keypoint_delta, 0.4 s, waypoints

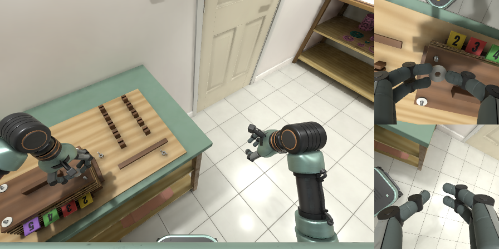R 227 576 315, -16 91 39, 53 -26 81, 19, tips 0 -19 146, 12 18 147, -12 17 147. L -348 568 217, 0 100 0, -65 0 -76, 18, tips 0 20 130, 12 -14 130, -12 -15 130. Base. Head 0 54. Camera 1530, 0 81 58, 100 0 0

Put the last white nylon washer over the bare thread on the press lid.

R500500500502499504497501496t500500500i500500500m500500500 L507514497509499511489499489t500492496i500504499m500506498 B500500500
